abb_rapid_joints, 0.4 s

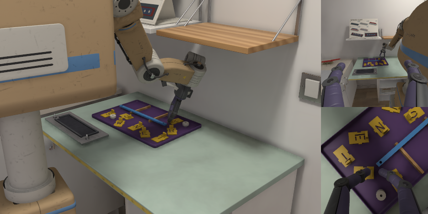R joints 25 24 97 58 -62 -109 2, 232 -581 53, 20 32 -93, 86 -51 1, 17, tips 0 -17 146, 0 17 147. L joints -13 52 39 131 -66 50 152, 249 230 445, 12 -99 -7, -99 -12 2, 126, tips 0 75 146, 0 -74 147. Torso joints 724. Base. Camera -865 125 614, 80 -48 -37, -52 -85 -1
T_ROB_R: MoveAbsJ [25.0,23.9,97.2,58.1,-61.7,-109.4,1.8], vmax, fine, tool0;
T_ROB_R: g_MoveTo 16.6;
T_ROB_R: Set_thumb [0.0,-16.7,145.9];
T_ROB_R: Set_index [0.0,16.5,146.8];
T_ROB_L: MoveAbsJ [-12.9,51.9,38.9,130.7,-65.7,50.1,151.9], vmax, fine, tool0;
T_ROB_L: g_MoveTo 126.1;
T_ROB_L: Set_thumb [0.0,74.6,146.0];
T_ROB_L: Set_index [0.0,-74.1,146.5];
Set_torso [724.4];
Set_base [0.0,0.0,0.0];

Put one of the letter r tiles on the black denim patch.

T_ROB_R: MoveAbsJ [23.4,25.8,96.3,54.8,-61.0,-108.1,0.4], vmax, fine, tool0;
T_ROB_R: Set_index [0.0,16.1,146.6];
T_ROB_L: MoveAbsJ [-12.8,52.0,38.8,130.6,-65.7,50.1,151.9], vmax, fine, tool0;
Set_base [0.1,0.0,0.0];
